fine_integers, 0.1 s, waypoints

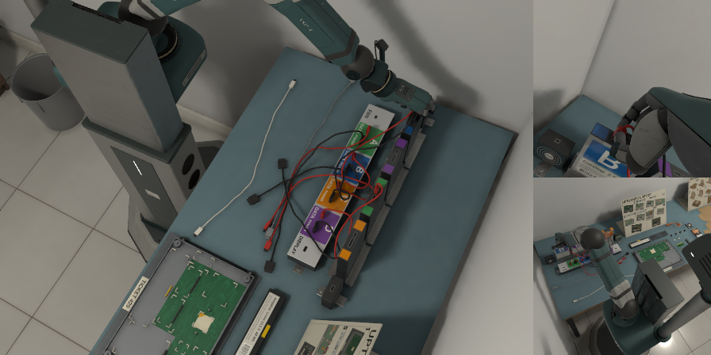R 201 -643 162, 23 -18 -96, -9 -98 16, 0, tips 17 35 107, 19 53 110, 7 45 62. Base. Camera -635 -762 1431, 37 26 -89, 45 -89 -7
20137,-64337,16200,29492,-1061,3597,0,1686,3548,10715,1884,5299,11040,654,4534,6239,0,0,0

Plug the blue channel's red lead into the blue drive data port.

20229,-64350,15684,29572,-788,3367,0,2178,6430,8608,2562,2693,8437,653,4494,6343,-21,0,-4
